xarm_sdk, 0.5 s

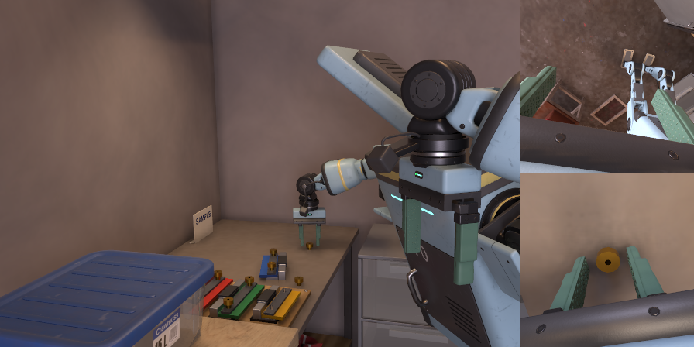R 125 -760 26, 0 -1 -100, 96 -28 0, 44. L 311 368 364, 0 1 -100, 0 -100 -1, 110. Base. Camera 653 941 589, -20 -96 -17, -98 21 -3
right.set_servo_cartesian([125.3, -760.2, 26.0, -179.8, 0.4, 73.7])
right.set_gripper_position(340)
left.set_servo_cartesian([311.1, 367.7, 364.0, -179.6, 0.2, 0.0])
left.set_gripper_position(850)
base.move(0.0, 0.0, 0.0)

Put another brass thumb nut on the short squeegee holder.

right.set_servo_cartesian([124.9, -760.3, 24.4, -179.9, 0.5, 73.7])
right.set_gripper_position(40)
left.set_servo_cartesian([311.0, 367.7, 364.1, -179.6, 0.2, 0.0])
